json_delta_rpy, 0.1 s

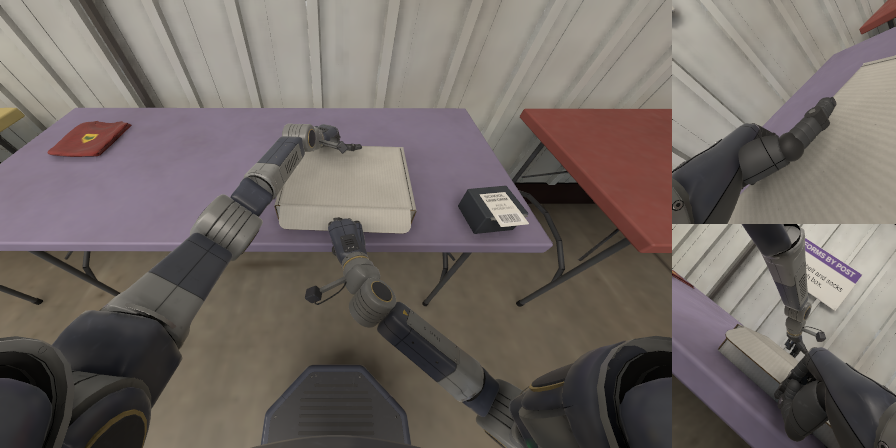R 476 7 45, 65 18 -74, 72 19 67, 0, tips 21 44 80, 18 44 123, 6 43 74, -10 40 66, -22 39 60. L 806 11 58, 31 -12 -94, -87 35 -34, 6, tips 113 -47 53, 21 -70 126, 4 -65 126, -10 -40 60, -21 -40 54. Base. Camera 109 0 560, 61 0 -79, 0 -100 0

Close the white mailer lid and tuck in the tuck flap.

{"right": {"position": {"x": 2.5, "y": 0.1, "z": 0.8}}, "left": {"grip": 0.00, "index": {"index_x": 0.0, "index_y": 2.1, "index_z": -0.7}, "middle": {"middle_x": 0.9, "middle_y": 0.8, "middle_z": -0.1}}}
